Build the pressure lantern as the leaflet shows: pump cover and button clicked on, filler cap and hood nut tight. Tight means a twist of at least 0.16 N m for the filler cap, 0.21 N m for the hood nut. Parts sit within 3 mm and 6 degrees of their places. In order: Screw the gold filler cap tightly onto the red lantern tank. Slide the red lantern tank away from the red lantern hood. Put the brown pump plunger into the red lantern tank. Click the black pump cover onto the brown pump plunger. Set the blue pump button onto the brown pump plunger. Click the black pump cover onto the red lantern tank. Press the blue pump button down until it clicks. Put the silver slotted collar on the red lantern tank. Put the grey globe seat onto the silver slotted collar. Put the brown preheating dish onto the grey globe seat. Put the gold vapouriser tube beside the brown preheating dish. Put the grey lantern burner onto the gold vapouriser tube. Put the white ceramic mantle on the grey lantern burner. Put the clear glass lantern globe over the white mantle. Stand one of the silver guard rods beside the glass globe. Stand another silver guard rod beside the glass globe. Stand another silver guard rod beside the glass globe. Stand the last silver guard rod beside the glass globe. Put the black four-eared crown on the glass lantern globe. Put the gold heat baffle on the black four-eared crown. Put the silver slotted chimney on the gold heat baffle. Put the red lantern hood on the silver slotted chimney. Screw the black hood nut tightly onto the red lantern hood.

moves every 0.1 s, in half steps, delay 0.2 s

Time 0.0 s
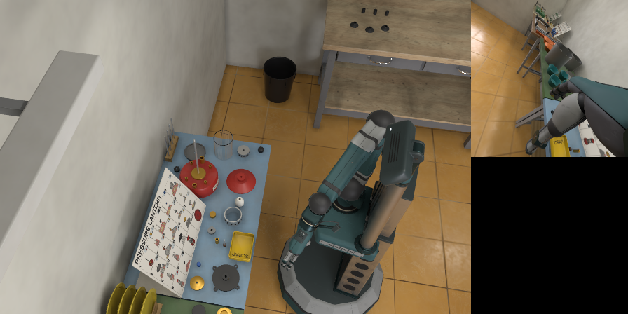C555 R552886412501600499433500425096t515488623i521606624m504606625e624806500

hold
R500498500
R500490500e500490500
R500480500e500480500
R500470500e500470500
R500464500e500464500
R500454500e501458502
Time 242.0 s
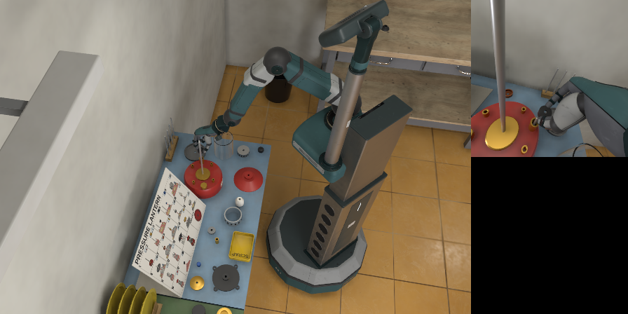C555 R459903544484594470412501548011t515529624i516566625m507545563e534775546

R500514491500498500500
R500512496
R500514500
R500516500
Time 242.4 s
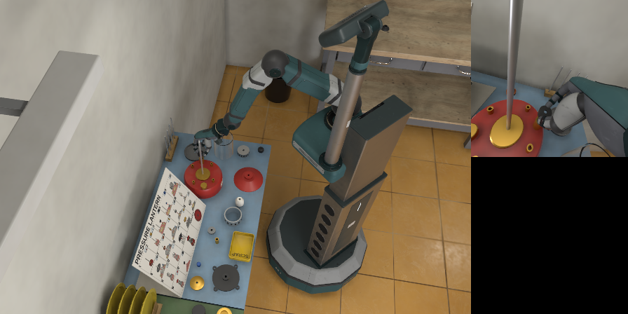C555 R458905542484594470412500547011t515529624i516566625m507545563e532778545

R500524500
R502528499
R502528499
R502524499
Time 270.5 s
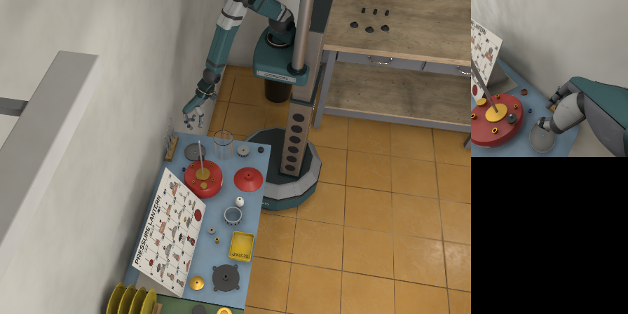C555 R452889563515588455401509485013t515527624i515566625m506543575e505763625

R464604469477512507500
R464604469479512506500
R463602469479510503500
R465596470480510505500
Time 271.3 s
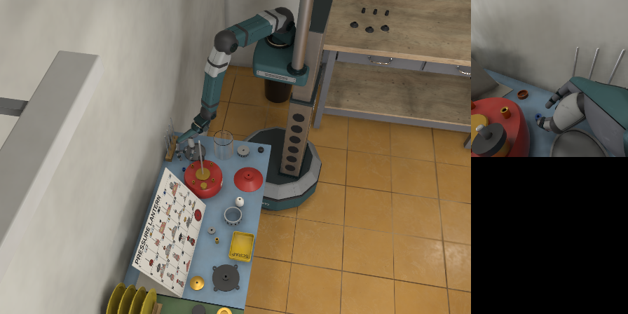C555 R438928549502573431400501499013t515527624i515566625m506543575e488807608

R496504500
hold
hold
hold
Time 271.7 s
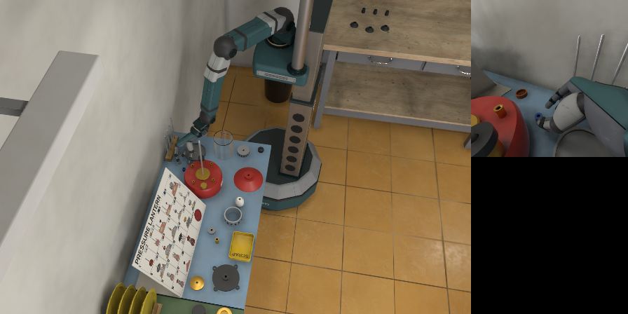C555 R437932548500571430400500500013t515527624i515566625m506543575e487813608

hold
R498500501
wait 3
R500500500
hold
hold
R499504489
R500510478498498501500
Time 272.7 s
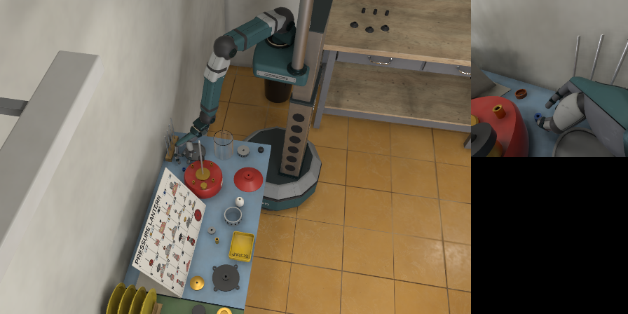C555 R436932548500571430400500500013t515527624i515566625m506543575e487813608

R499520476498496501500
R499528480
R499528489500498500500
R500520496
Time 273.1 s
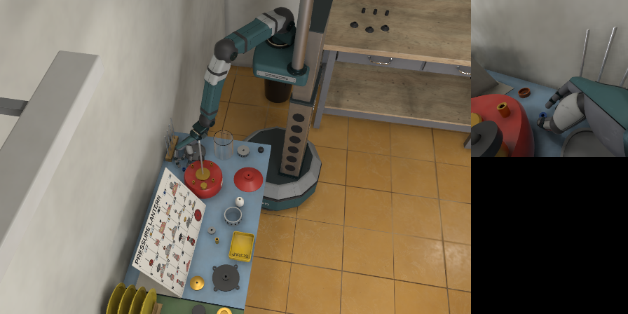C555 R436935544501571429400500498013t515527624i515566625m506543575e487817607

hold
hold
hold
Rt499506500i500496500
R500502500
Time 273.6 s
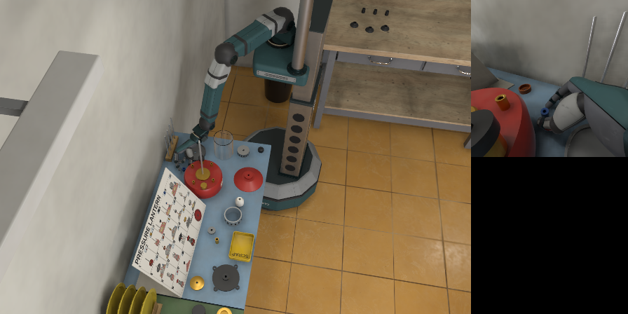C555 R436938543501571429400500498013t516527624i515566625m506543575e487821606

Ri500495500
Rt499505500i500495500
R498500501t499505500i500495500
R499494503t499505500i501495500
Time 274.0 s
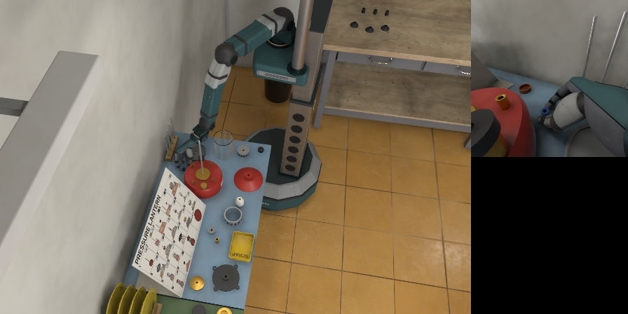C555 R436938543502571429400500498006t516532625i516562625m506543575e487821606

R501486502t499504499i500496499m500500499
R500476500t500505498i501495498m500500497
R500472500t500504498i500496498
R500482500m500500497
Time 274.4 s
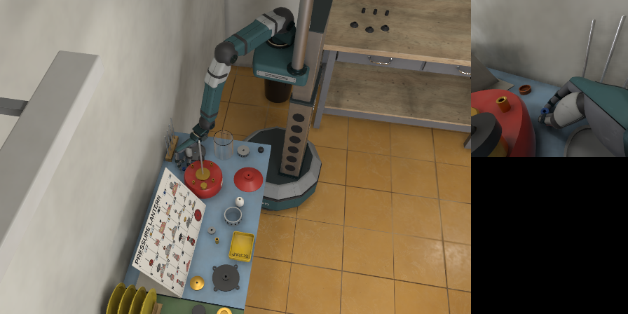C555 R436936543502571429400500498004t515533625i515561626m506543574e487820606

Rm500500497
Rt501504499m500500497
hold
hold
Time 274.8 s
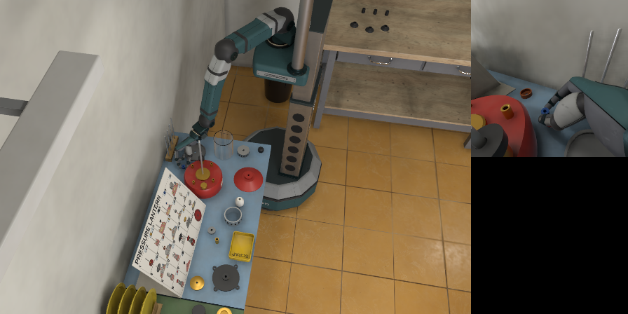C555 R436933543501571429400500498004t515533625i515560625m506544570e488817606

hold
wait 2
R502494508504498503500
R505488515507496505500
R509480527513492509500
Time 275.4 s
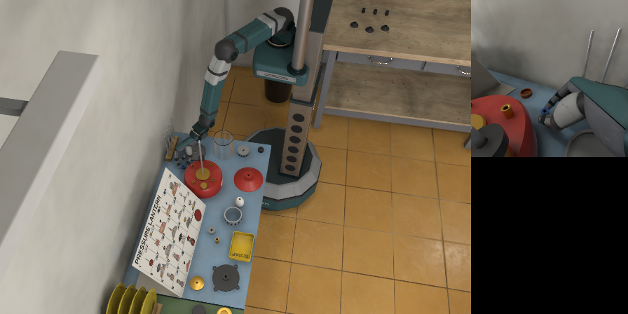C555 R436933543501571429400500498004t516533625i515560625m506544569e488817606

R511474535520486513500
R512468539526482516500
R511466537527480518500
R510468529527478518500
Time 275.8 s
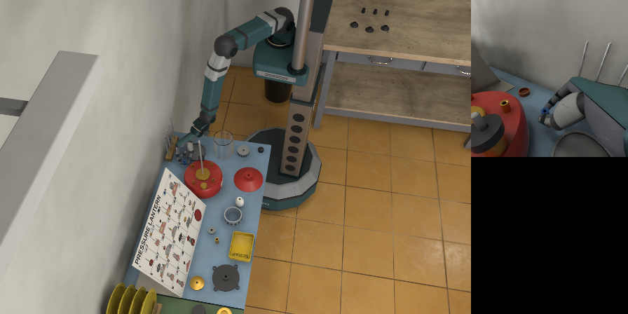C555 R438930548501577436400494492004t516533625i516560625m506544569e487810608

R507472519526478516500
R504476507528476515500
R499478498526474516500
R496484488526474516500
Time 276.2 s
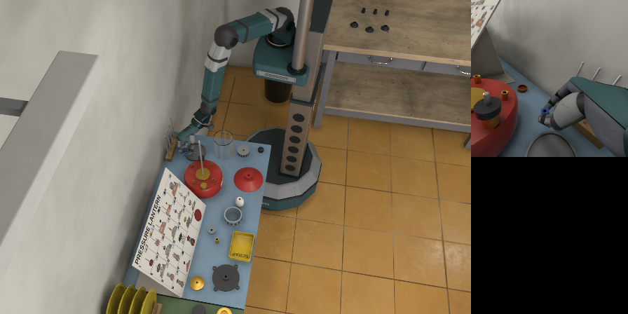C555 R439924555499587451404485475004t516533625i516560625m506544569e488801610

R495488480525474514500
R492494475523474515500
R489498472523472515500
R489506472523472515500
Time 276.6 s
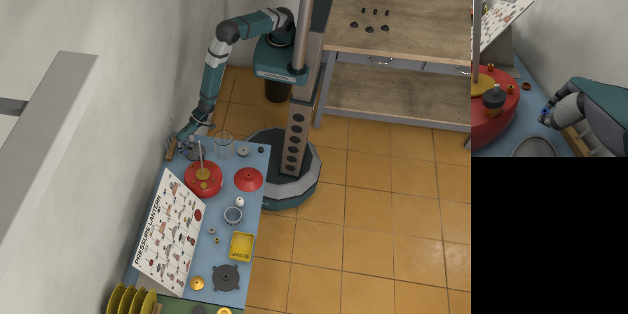C555 R439921554496595468413481455004t516533625i516560625m506544569e490796610

R488508470523472515500
R488512470523472515500
R488516470521472516500
R486518471521472516500
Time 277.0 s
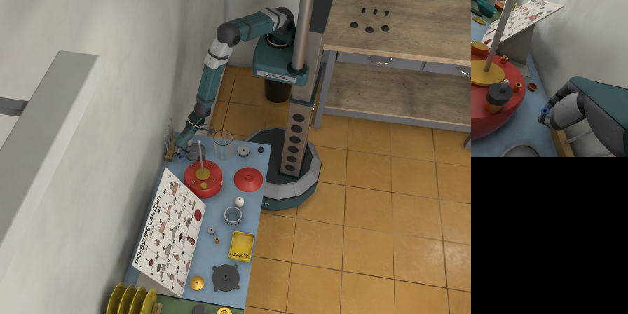C555 R436922549490598483425481436004t516533625i516560625m506544569e490798609

R486522471521472516500
R486522471521472516500
R487526473521472516500
R487526473521470516500
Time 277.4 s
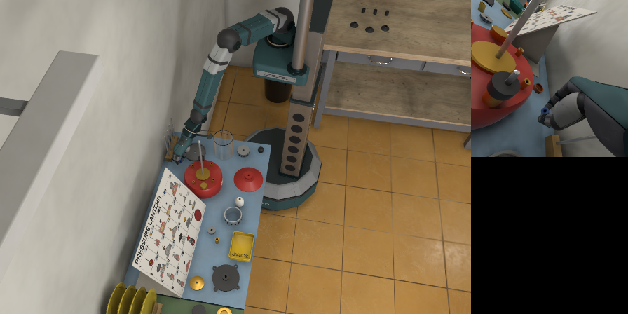C555 R433925543481598496442485420004t516533625i516560625m506544569e491804606

R486528476520472514500
R487528478518474514500
R488526481517476512500t501505499m500500499
R493518486512482510500t501506498i501495498m500500498
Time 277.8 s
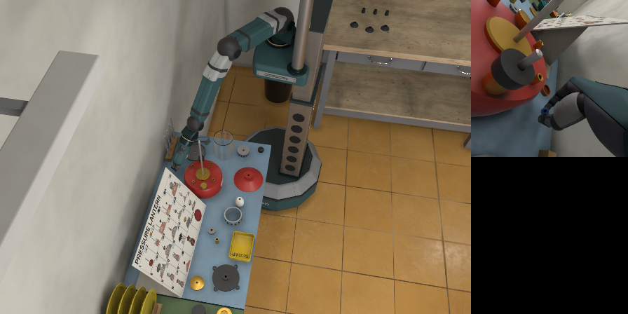C555 R429931538470595506461493408004t516533625i516560625m506544569e491813604

R496512491507488505500t501505499i500496499
R498506496m500500499
R499502498501498502500
Rt500504499
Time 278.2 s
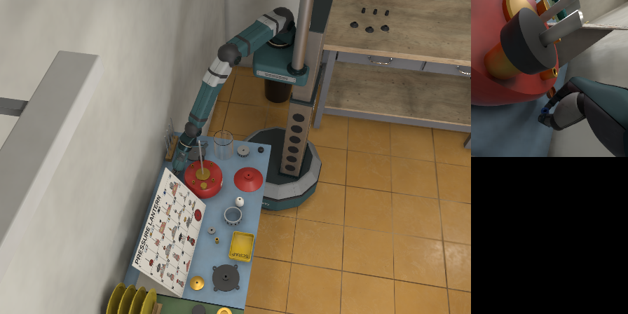C555 R427935535463592510474500404004t516534624i516560625m507544568e491820603

hold
hold
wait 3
R502504499
R503508501
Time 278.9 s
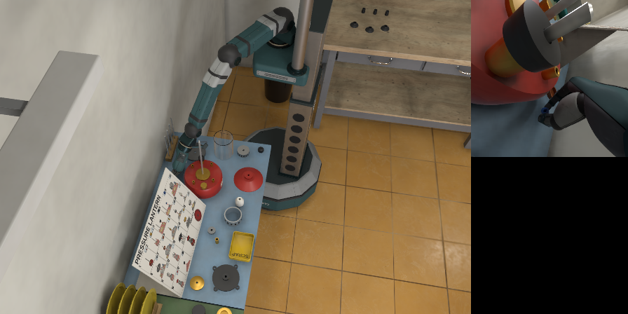C555 R427935535462592510474500403004t516534625i515561625m507544567e491820603

R503508501
R500506500
R500504500
R500504500
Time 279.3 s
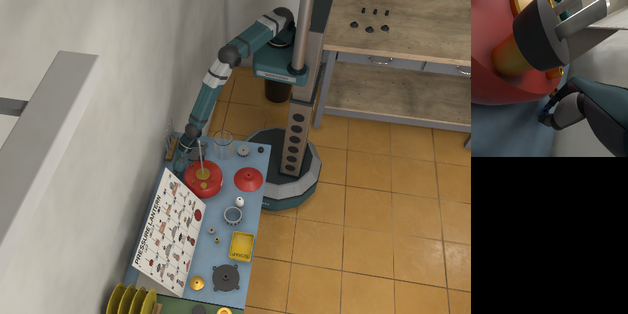C555 R427937535462592510474500403004t516534625i515561625m507544567e491821602

R501504502
hold
hold
hold
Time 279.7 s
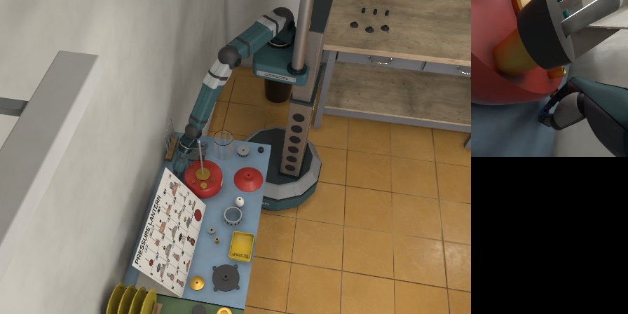C555 R427937535462592510474500403004t516534625i515561625m507544567e491822602

hold
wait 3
R502502499i501495499
Rt501505498i501494498
R504502500
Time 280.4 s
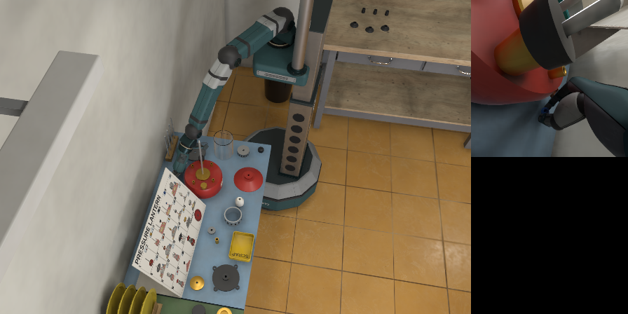C555 R427937535462592510474500403004t516534625i515561625m507544567e491822602

R504502500500500500500t501505499m500500499
hold
hold
R504502500
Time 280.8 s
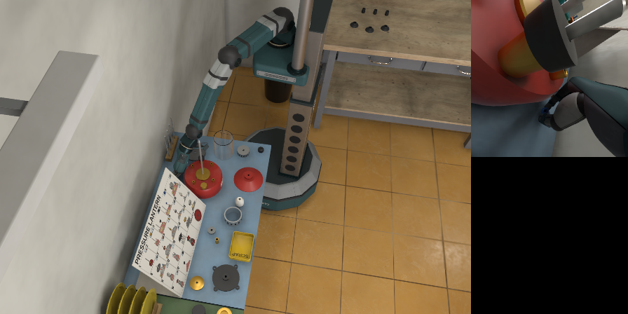C555 R428937535462592510475500403003t516534624i516560625m507544567e491822602

hold
R502502499
hold
hold
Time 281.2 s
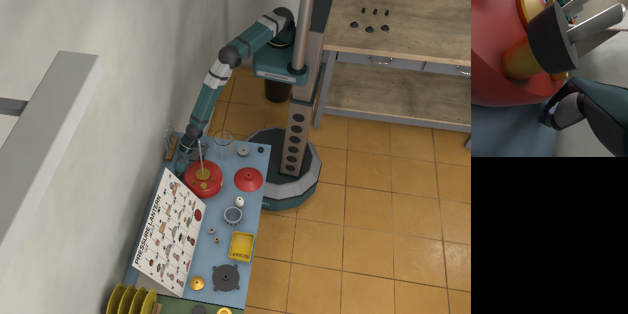C555 R428937535462592510475500403004t515534625i516560625m507544567e491822602

Rt503506499
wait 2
R500502500498508492500
R499500498496516487500
R499500498494520483500
